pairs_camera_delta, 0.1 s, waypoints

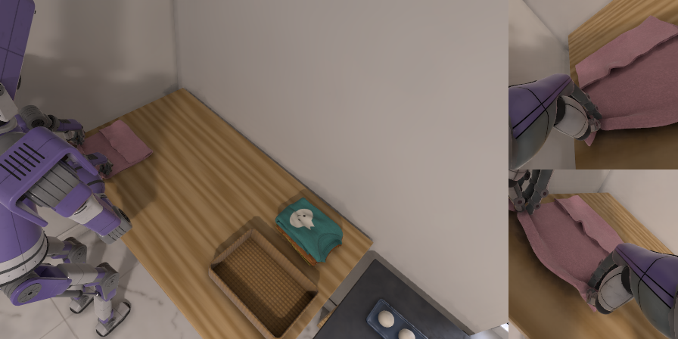R -622 13 1297, -13 62 78, 50 -64 59, 2, tips 17 44 119, 20 60 123, 4 62 123, -13 64 121. L -741 -114 1359, -14 62 77, -61 56 -56, 0, tips 16 -44 122, 23 -56 126, 4 -54 125, -12 -49 122. Base. Camera 1888, 13 -62 -77

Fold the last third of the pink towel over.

R: position x=+2 y=-1 z=+5 rotation rx=-0.2 ry=-0.1 rz=+0.4 grip=-2 thumb thumb_x=+2 thumb_y=+20 thumb_z=-9 index index_x=+0 index_y=-14 index_z=-5 middle middle_x=+1 middle_y=-8 middle_z=-2 ring ring_x=+0 ring_y=-5 ring_z=+0 | L: position x=+0 y=+0 z=+0 rotation rx=-0.3 ry=-0.1 rz=+0.0 thumb thumb_x=+4 thumb_y=-29 thumb_z=-16 index index_x=-3 index_y=+23 index_z=-11 middle middle_x=+1 middle_y=+9 middle_z=-5 ring ring_x=+0 ring_y=-1 ring_z=+0 | base forward=+0 left=+0 turn_left=+0.0
